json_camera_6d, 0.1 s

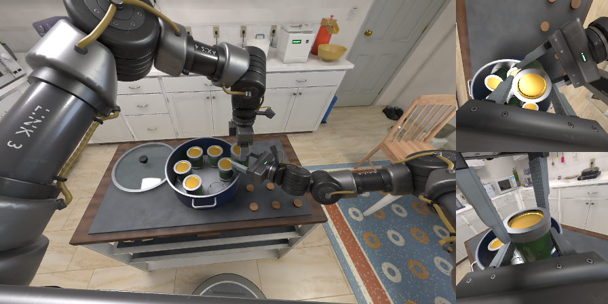R 46 22 621, -76 -31 57, 62 -58 53, 69. L 47 -10 587, 0 68 74, 7 74 -67, 72. Camera 685, 0 -68 -73
{"right": {"position": [0.046, 0.022, 0.621], "rotation": [-0.162, -0.756, -0.634, 0.625, -0.576, 0.527], "gripper": 0.069}, "left": {"position": [0.047, -0.010, 0.587], "rotation": [0.998, -0.051, 0.043, 0.066, 0.736, -0.674], "gripper": 0.072}}

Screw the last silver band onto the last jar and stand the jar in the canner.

{"right": {"position": [0.046, 0.019, 0.620], "rotation": [-0.180, -0.732, -0.657, 0.480, -0.648, 0.591], "gripper": 0.059}, "left": {"position": [0.048, -0.009, 0.588], "rotation": [0.902, 0.322, -0.288, -0.432, 0.664, -0.610], "gripper": 0.063}}
